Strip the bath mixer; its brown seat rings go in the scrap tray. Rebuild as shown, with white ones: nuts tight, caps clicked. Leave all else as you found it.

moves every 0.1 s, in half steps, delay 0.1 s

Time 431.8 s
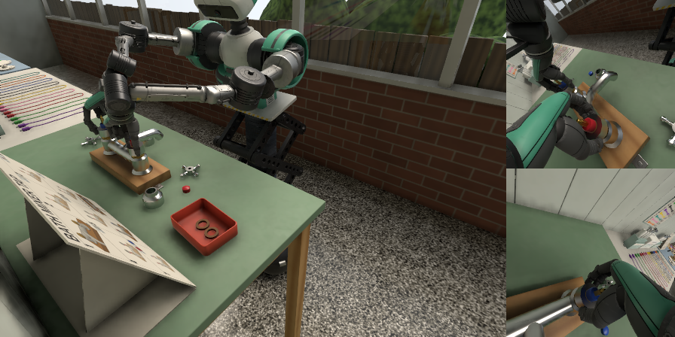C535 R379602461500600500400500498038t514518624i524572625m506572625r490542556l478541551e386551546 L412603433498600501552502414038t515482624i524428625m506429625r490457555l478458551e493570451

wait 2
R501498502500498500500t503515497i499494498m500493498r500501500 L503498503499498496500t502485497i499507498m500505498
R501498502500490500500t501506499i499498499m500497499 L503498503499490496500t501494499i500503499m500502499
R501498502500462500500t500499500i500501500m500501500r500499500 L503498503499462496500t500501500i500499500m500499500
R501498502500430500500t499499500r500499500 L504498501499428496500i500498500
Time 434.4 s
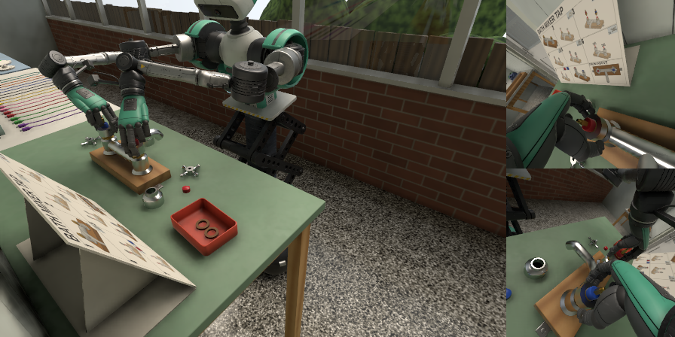C535 R379602462500600500592500461049t515515624i524579625m506579625r490540566l479539560e385566544 L413603433500600500487500599049t515486624i524422625m506421625r490460566l479461560e495565450

R500498500500504500500t500507500i500493500m500493500 L500498500498502501500t500493500i500507500m500507500
R500498500500508500500t500512500i500488500m500488500 L500498500498508501500t500488500i500512500m500512500
R500500500500516500500t500504500i500488500m500488500e484498523 L500498500500518500500t500496500i500512500m500512500e516492491
R500502500500540500500i499499500m500499499 L502500499500542500500t500499500i499501500m500503500
R498502501501570502500t501511498i499498499m500497498r500500498l500500498 L500502500500568500500t500491498i499502499m500501498r500500499l500500499
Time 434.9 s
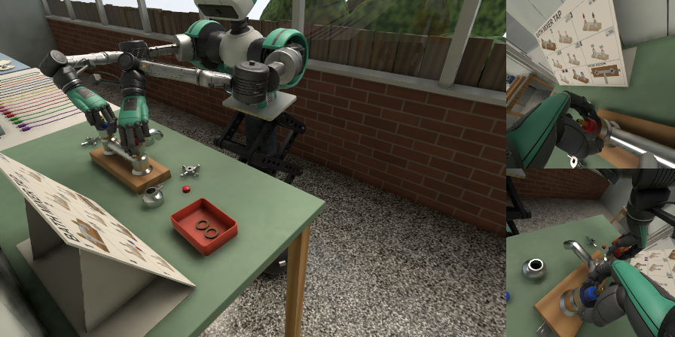C535 R380602461500600500589500454040t515516625i525571626m506571627r490540566l479539560e382566548 L413602433500600500496500600040t516483625i525429626m506429626r490460566l479461560e499564448

R496502501501596502500t502520496i498497498m500496497r500500497e452496596 L499500502502594499500t500483497i499504498m500503498r500500497l500500497
R498500501498610501500t502520496i499493498m500492497l501500497 L497500503502608499500t500480496i499508498m500505498l501500497
R500500500498610501500t502519496i499490498m500490497r500500497 L498500501500610500500i499509498m500507498r500500497e576512481
R502500499498606501500r500500497l501501497 L499500502501606502500t502482496i499511498m500508497r500500497l501499497
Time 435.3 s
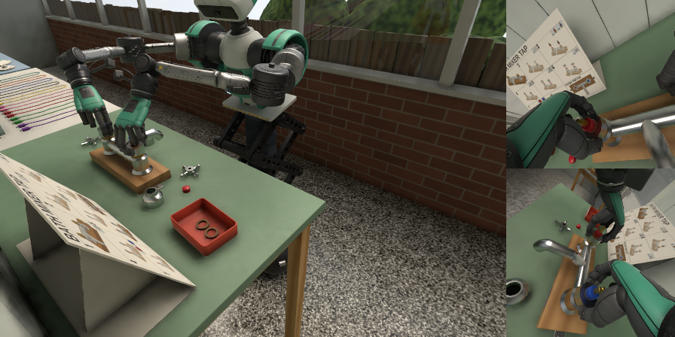C535 R379602462499600501540501408039t515520624i524573625m506573625r490540563l479539557e374563566 L413603433501600500559500581038t514481624i524427625m506428625r490460563l479461557e514567443

R502500499498604501500r500500497 L497500503501604502500
R502500499498604501500r500500497l500500498e505456505 L497500503502602501500r500500497l500500498
R500500500500604500500r500500497l500500498 L497500503500604500500m500508498r500500497l500500498
R500500500500608500500 L499500504500608500500
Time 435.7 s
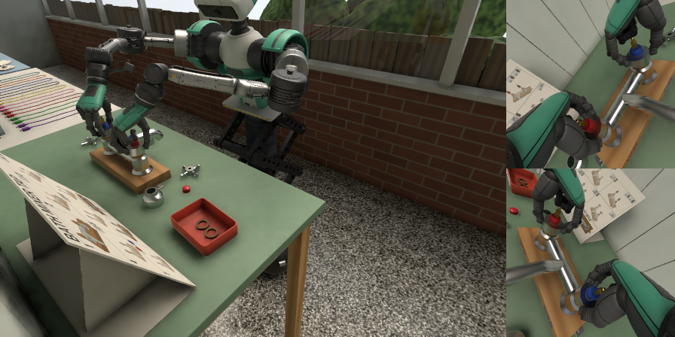C535 R379602461500600500469500405038t514519624i524572625m507573625r490540560l479540554e375555568 L413603433501600500598499521038t514481624i524428625m506429625r490460560l479461554e519571442

R500500500501614502500e528468438 L501500504500612500500
R500500500501616502500t504519496r500501498l500501498 L501500502502616499500t504481496r500499498l500499498
R498498501501614502500e546482410 L501500502502612499500
R498498501501602502500 L501500504500602500500
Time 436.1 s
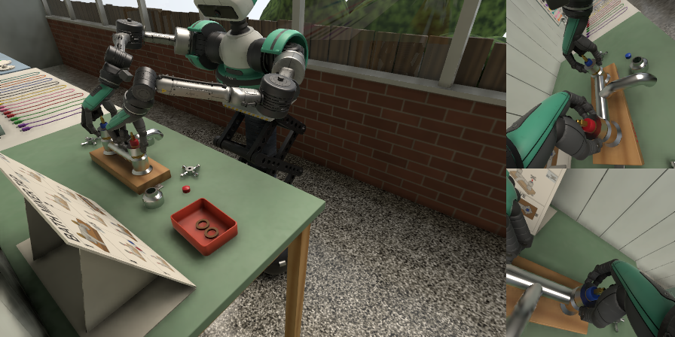C535 R379602461501600499411500454038t514519624i524572625m507573625r491541557l479540552e381550555 L412603433500600500584500446038t514481624i524428625m506429625r490459557l479460552e504573446

R500498500502578501500i498492499r499501499l500501499 L503500503500578500500r499499499l500499499
R500498500502544501500 L503498503500542500500
hold
Rt505520496r500502499 L503498503498502499500i499509498r500498499
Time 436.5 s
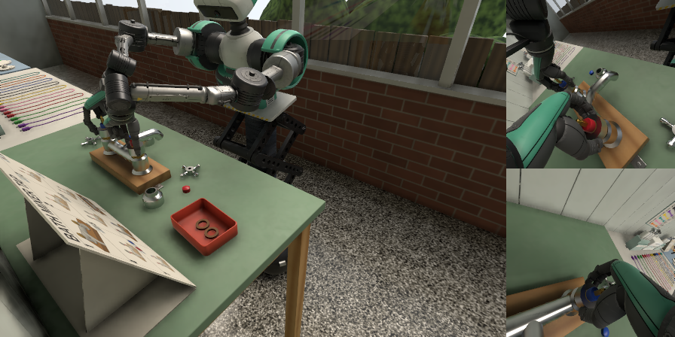C535 R379602461500600499400500498038t514519624i524572626m506572625r490542556l478541551e386550546 L412603434499600501552501415038t514482624i524428625m506429625r490458556l478459551e493570451

hold
L501498502500500500500
hold
hold
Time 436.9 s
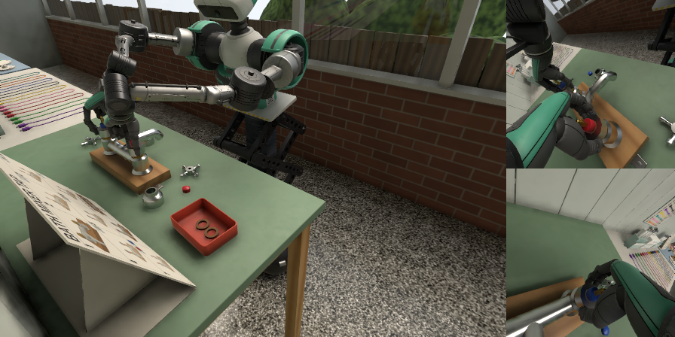C535 R379602461500600500400500498038t514519624i524572626m506572625r490543556l478542550e386550546 L412603434499600501552501414038t514482624i524428625m506430625r490457556l478458551e492570451

hold
R500498500502498499500t503514498i499494499m499494499 L502498501498498499500t503486498i499506499m500504499
R500498500502492499500t501504500i500498500m500498500 L502500501497490497500t501496500i500502500m500501500
R500498500500462500500t500499500i500501500m500501500 L502500499497462497500t500501500i500499500m500499500
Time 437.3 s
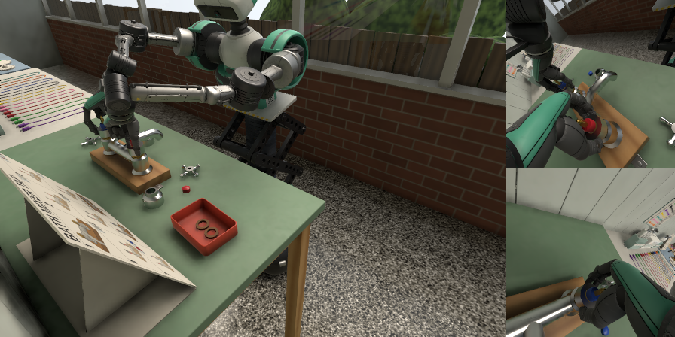C535 R379602461500600500400500496039t514518625i523572626m506573626r490543556l478542550e386550546 L412603434499600500553501415039t514483624i524428625m506429625r490457555l478459551e493570450

R500500500499430498500t500499500i500501500m501502500 L502500499499428498500t500501500i500498500m500499500
R502502501501404498500t499499500i500502500m500502500e457504576 L504500499498402501500t501501500i500497500m500498500
R503500503501390498500t499499500i500503500m500503500 L502498499498388501500t501502500i500497500m500498500e605506469
R503498503501384498500t500497500i500506500m500504500r500499502l500499501 L502498499498384501500t501503500i500496500m500496500
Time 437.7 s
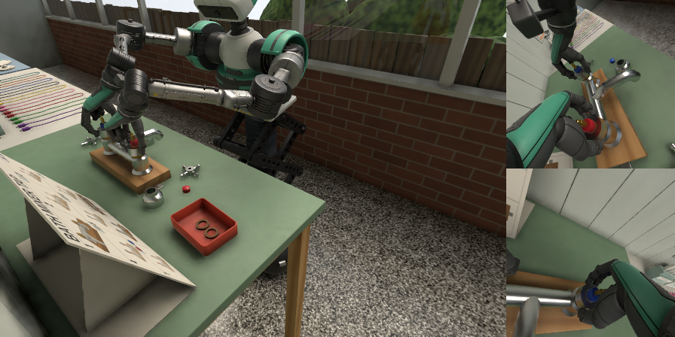C535 R380603461500600501420500440044t514516625i524574626m506575626r490543556l478542550e378551560 L412603434501600499592499461044t514485624i524425625m506427625r490457556l478459551e511574444

R501498502499386498500t500498500r500498504l500498505 L500496500501384502500t500502500
R499502502499390498500t501500500r500497505l500499504 L500500500499390502500t501500500i500497500m500496500r500501502l500501501
R498500501499394498500r500499506l501498504 L499500498499394502500r500502506l500502505
R498498501499396496500l501499504 L501500498499396502500r500502505l500501504e486474502
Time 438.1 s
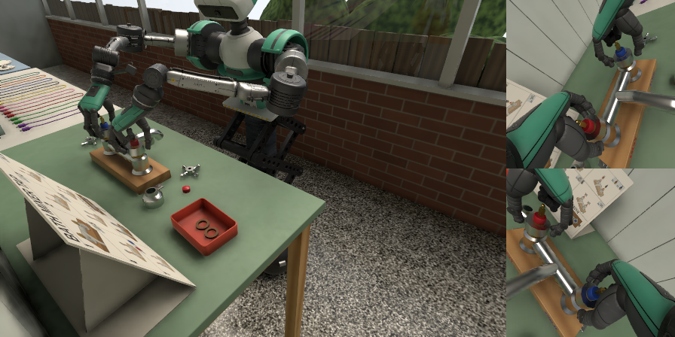C535 R380602462499600501485501401049t515514625i523579626m506578626r490540561l478540555e374558569 L412603434501600500593499537050t515486624i524422625m506422625r490458558l478460552e519571442

R499498498499396496500r500500504l501500504 L503498497498396501500t500499500r500503504l500500505
R498498499499394496500 L503496497498394499500r500501505l501501504
R499500498499388496500r500500502l500500502 L502498499498390499500l501501504
R500500500499388496500r500500501 L502500499498390501500r500499503e414482526
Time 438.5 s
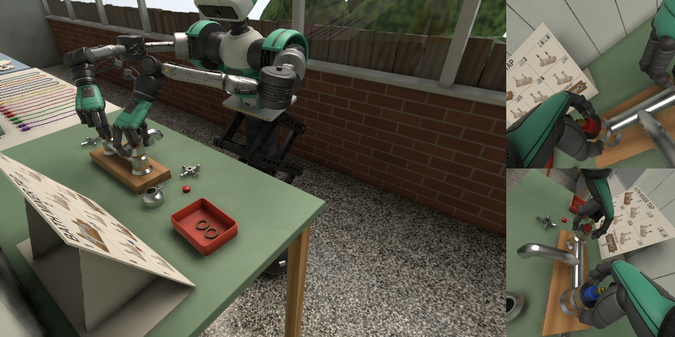C535 R379602461499600501556501417049t515515625i523579626m506578626r490541565l479539559e376566561 L413603433500600501543499590049t515485624i524421625m506422625r490460564l479461558e509567444

R502498501499396498500 L502500499498396499500
R504496501499418498500 L504496499498418499500r500500501
R504498501499454498500 L502496501498456499500
R502498501502484499500 L502498501
